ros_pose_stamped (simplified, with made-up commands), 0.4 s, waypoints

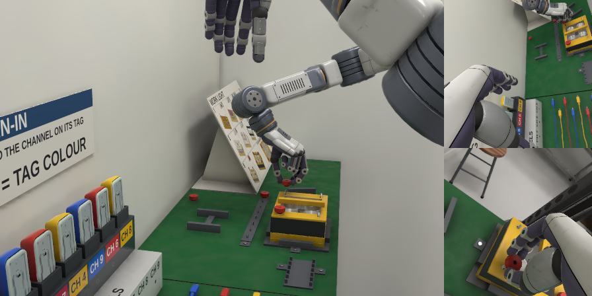R 424 -299 113, 0 0 -100, -100 0 0, 17, tips 15 29 124, 24 59 126, 6 62 125, -10 42 58, -22 41 53. L 440 270 479, 0 0 -100, -42 91 0, 96, tips 15 12 123, 21 -106 124, 4 -106 125, -13 -107 122, -28 -104 102. Base. Camera 307 1038 538, 20 -95 -25, -98 -22 2
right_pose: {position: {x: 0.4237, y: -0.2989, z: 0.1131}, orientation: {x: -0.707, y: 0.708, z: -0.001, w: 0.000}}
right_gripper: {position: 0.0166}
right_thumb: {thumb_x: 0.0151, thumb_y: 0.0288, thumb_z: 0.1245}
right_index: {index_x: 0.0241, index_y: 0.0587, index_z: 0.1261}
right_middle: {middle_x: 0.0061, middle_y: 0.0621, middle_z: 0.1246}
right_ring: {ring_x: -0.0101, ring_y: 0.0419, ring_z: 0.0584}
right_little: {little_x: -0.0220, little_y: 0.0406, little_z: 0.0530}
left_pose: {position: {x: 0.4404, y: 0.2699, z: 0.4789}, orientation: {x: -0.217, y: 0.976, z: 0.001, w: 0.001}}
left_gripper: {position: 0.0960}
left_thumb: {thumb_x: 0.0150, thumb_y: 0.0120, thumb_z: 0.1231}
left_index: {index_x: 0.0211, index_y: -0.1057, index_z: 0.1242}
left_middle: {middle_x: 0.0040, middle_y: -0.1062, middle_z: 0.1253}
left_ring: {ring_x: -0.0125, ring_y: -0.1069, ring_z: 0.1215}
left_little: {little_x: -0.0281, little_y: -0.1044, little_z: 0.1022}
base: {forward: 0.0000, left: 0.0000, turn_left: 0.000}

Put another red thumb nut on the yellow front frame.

right_pose: {position: {x: 0.4241, y: -0.2992, z: 0.0948}, orientation: {x: -0.705, y: 0.709, z: -0.001, w: 0.001}}
right_gripper: {position: 0.0017}
right_thumb: {thumb_x: 0.0161, thumb_y: 0.0351, thumb_z: 0.1223}
right_index: {index_x: 0.0231, index_y: 0.0538, index_z: 0.1244}
right_middle: {middle_x: 0.0061, middle_y: 0.0600, middle_z: 0.1239}
right_ring: {ring_x: -0.0101, ring_y: 0.0419, ring_z: 0.0583}
right_little: {little_x: -0.0217, little_y: 0.0406, little_z: 0.0531}
left_pose: {position: {x: 0.4407, y: 0.2701, z: 0.4791}, orientation: {x: -0.225, y: 0.974, z: -0.002, w: 0.000}}
base: {forward: 0.0000, left: -0.0003, turn_left: 0.000}
